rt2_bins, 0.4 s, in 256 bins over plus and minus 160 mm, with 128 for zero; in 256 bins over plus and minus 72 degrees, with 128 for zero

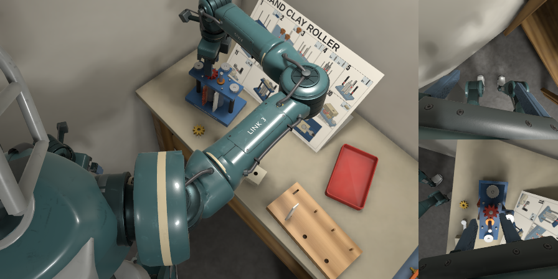R 508 -335 202, 0 0 -100, 91 -41 0, 44. L 295 62 21, 17 -3 -99, -21 -98 -1, 110. Base. Camera -110 -255 981, 44 -6 -89, -8 -100 3

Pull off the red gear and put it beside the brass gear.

0 131 126 128 128 128 129 153 128 128 128 128 128 128 0 128 128 128
